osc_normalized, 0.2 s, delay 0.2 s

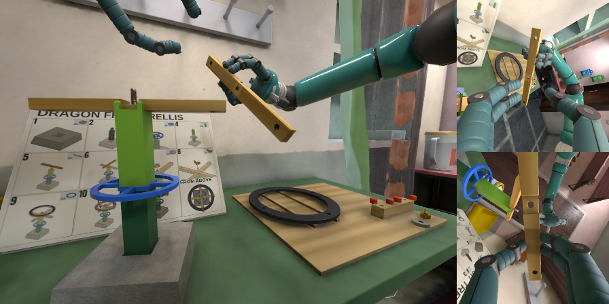R 460 -297 348, 0 100 6, -63 -4 78, 17, tips 0 -17 145, 12 17 146, -12 17 147. L 420 -172 381, 0 -91 -42, -50 -36 79, 37, tips 0 28 145, 12 -26 146, -12 -26 146. Base. Head -40 6. Camera 178 -59 229, 76 -64 -11, -64 -76 0

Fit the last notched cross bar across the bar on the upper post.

[0.101, 0.091, 0.107, 0.202, 0.067, 0.030, 0.97, 0.000, 0.000, 0.000, 0.000, 0.000, 0.000, 0.000, 0.000, 0.000, 0.000, 0.000, 0.000, 0.000, 0.000, 0.000, 0.40, 0.000, 0.000, 0.000, 0.000, 0.000, 0.000, 0.000, 0.000, 0.000, 0.000, 0.000, 0.000, 0.000, 0.000]
